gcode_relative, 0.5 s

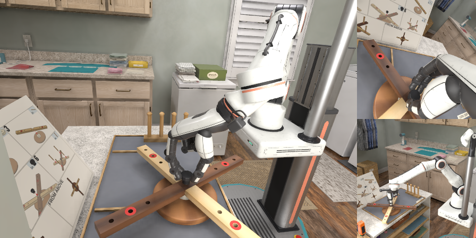R 553 431 101, 1 2 -100, 80 -60 0, 22, tips 23 44 176, 34 85 178, 9 89 178, -15 61 79, -31 60 72. Camera 671 879 448, -17 -91 -39, -98 16 6

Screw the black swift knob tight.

G91 G1 X0.0 Y-0.8 Z0.0 A-0.3 B0.2 C-38.7 S7.4
